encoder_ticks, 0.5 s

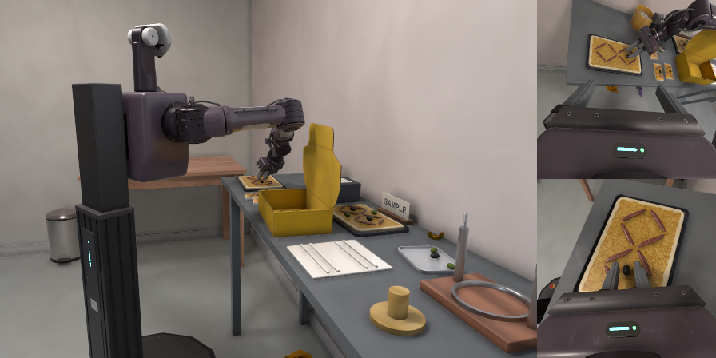R joints 97 31 -112 81 -31 24 -105, 609 -7 45, 16 66 -74, 97 -22 1, 26. L joints 27 89 -6 123 -56 27 -76, 471 226 233, 42 -66 -62, -65 -70 31, 110. Torso joints 676. Base. Camera -643 -1140 394, 74 64 -21, 66 -75 1
3147,2404,772,2971,1698,2320,853,26,2359,3057,1975,3444,1408,2352,1187,110,676,0,0,2048

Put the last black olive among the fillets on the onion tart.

3260,2504,782,3039,1625,2377,877,26,2365,3053,1974,3444,1400,2351,1187,110,675,0,0,2048
